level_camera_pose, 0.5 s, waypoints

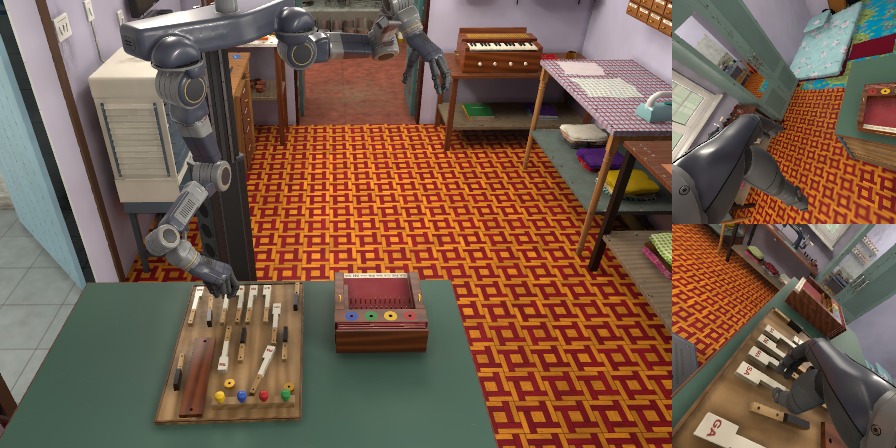R -318 1012 1140, 7 100 1, 100 -7 4, 20, tips 15 30 124, 24 64 126, 6 64 125, -10 40 66, -21 39 59. L 241 532 1470, 0 100 0, -75 0 67, 96, tips 15 12 123, 21 -106 124, 4 -106 125, -13 -107 122, -28 -104 102. Base. Camera 1890, 0 56 83, 100 0 0
R421753535507600501600493504020t500500500i500500500m500500500r500500500l500500500 L560633617500600500425500567096t500500500i500500500m500500500r500500500l500500500 B500500500

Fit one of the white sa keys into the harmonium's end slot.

R421760535507600501600493504020i501500500r500500499l500499499
